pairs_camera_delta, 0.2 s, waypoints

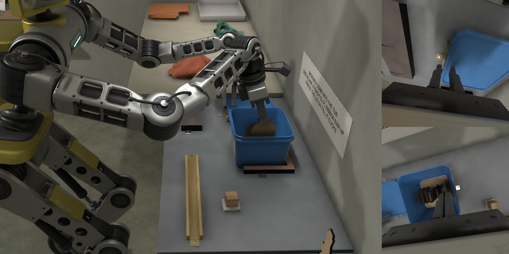R 197 -23 1091, 30 81 51, 1 53 -85, 1. L 131 -85 1394, 0 96 27, 100 -1 2, 20. Base. Camera 716, 0 -85 -53

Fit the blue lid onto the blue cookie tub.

R: position x=+0 y=+33 z=+21 rotation rx=-0.1 ry=+0.3 rz=-0.4 grip=+1 | L: position x=+0 y=+10 z=+3 rotation rx=+0.1 ry=-0.2 rz=+0.0 | base forward=+0 left=+0 turn_left=+0.0
